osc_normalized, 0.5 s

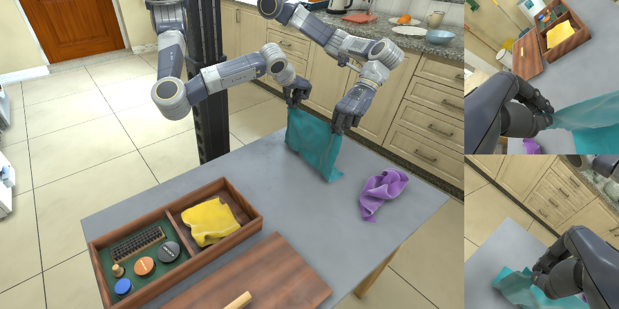R 374 88 191, 0 9 -100, -9 99 9, 0, tips 16 38 123, 18 49 125, 5 38 120, -10 43 56, -22 42 51. L 573 88 193, 1 -9 -100, -17 98 -9, 0, tips 17 -41 125, 25 -51 126, 7 -48 126, -10 -43 56, -22 -42 51. Base. Camera 954 -519 654, -65 39 -65, 53 85 -3

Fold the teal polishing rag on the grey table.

[0.001, -0.305, -0.236, -0.014, 0.001, -0.002, 1.00, 0.000, 0.000, 0.000, 0.000, 0.000, 0.000, 0.000, 0.000, 0.000, 0.000, 0.000, 0.000, 0.000, 0.000, 0.000, -0.001, -0.303, -0.232, 0.000, 0.000, 0.000, 1.00, 0.000, 0.000, 0.000, 0.000, 0.000, 0.000, 0.000, 0.000, 0.000, 0.000, 0.000, 0.000, 0.000, 0.000, 0.000, 0.000, 0.000, 0.000]
